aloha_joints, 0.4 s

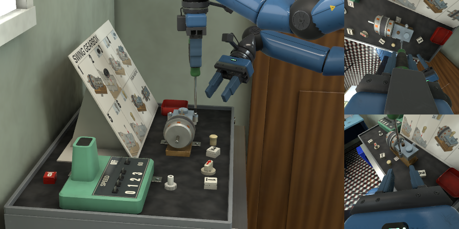R joints 15 11 90 55 -86 106, 573 -160 100, 38 74 -55, 89 -45 0, 42. L joints -28 54 56 0 -112 40, 625 -74 214, -3 2 -100, 20 -98 -2, 30. Torso joints 845. Base. Camera 428 1333 596, 17 -92 -35, -98 -18 2
[-0.487, 0.939, 0.976, -0.001, -1.953, 0.693, 0.32, 0.264, 0.189, 1.569, 0.961, -1.503, 1.842, 0.45, 0.845, 0.000, 0.000, 0.000]

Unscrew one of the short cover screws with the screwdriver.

[-0.487, 0.943, 0.951, 0.001, -1.951, 1.642, 0.00, 0.263, 0.191, 1.567, 0.961, -1.503, 1.842, 0.45, 0.845, 0.000, 0.000, 0.000]
